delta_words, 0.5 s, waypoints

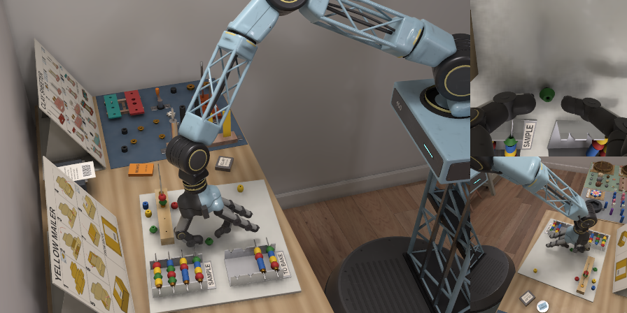R -67 1198 1112, 17 98 -9, 94 -13 32, 32, tips 0 -29 158, 30 124 157, 0 27 160, -30 122 160. Camera 1228, 0 63 77, 100 0 0

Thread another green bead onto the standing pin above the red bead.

R right 1 down 11 away 1 close 3t500502500i500500500m500498500r500503497
